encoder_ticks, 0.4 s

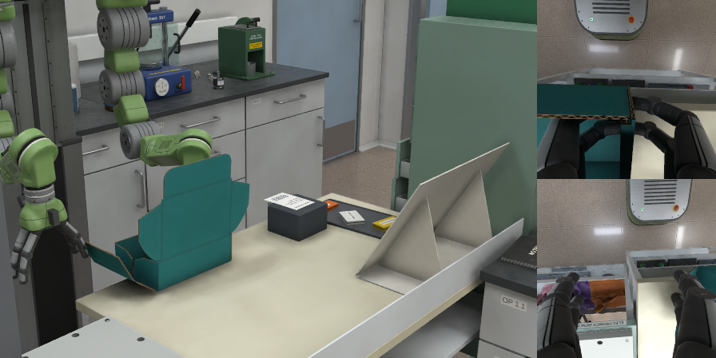R joints 18 -27 65 76 117 155 9, 413 -294 908, 0 5 -100, 2 100 5, 126, tips 18 -74 147, 18 74 146, -18 75 146, -18 -74 147. L joints -14 -12 40 79 130 135 54, 450 104 831, 1 0 -100, 0 100 0, 5, tips 19 9 129, 18 -11 129, -18 -12 129, -18 9 130. Torso joints 739. Base. Camera 1729 -1087 1607, -62 71 -33, 75 66 0
2252,1744,2787,2917,3377,3812,2145,126,18,-74,147,18,74,146,-18,75,146,-18,-74,147,1887,1913,2500,2945,3524,3583,2658,5,19,9,129,18,-11,129,-18,-12,129,-18,9,130,739,0,0,2048

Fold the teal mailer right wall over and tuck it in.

2226,1719,2846,2862,3486,3798,2216,107,18,-61,147,18,60,147,-18,61,147,-18,-60,147,1887,1935,2454,2980,3504,3611,2639,0,19,-3,120,18,12,112,-18,11,113,-18,-16,110,735,0,0,2048
